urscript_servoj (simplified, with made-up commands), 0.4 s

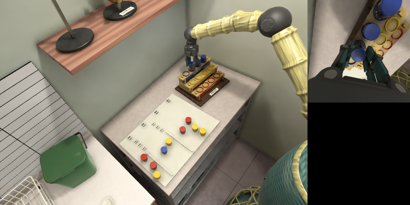R joints 133 18 2 73 -16 -61 79, 887 -430 205, 0 0 -100, -99 -12 0, 36. Torso joints 662. Base. Camera 274 438 1123, 51 -38 -77, -74 -65 -16
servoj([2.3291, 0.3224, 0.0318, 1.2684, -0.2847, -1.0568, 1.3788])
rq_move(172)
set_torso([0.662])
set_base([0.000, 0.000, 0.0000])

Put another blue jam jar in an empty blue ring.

servoj([2.3214, 0.3268, 0.0320, 1.2674, -0.2825, -1.0548, 1.3744])
rq_move(183)
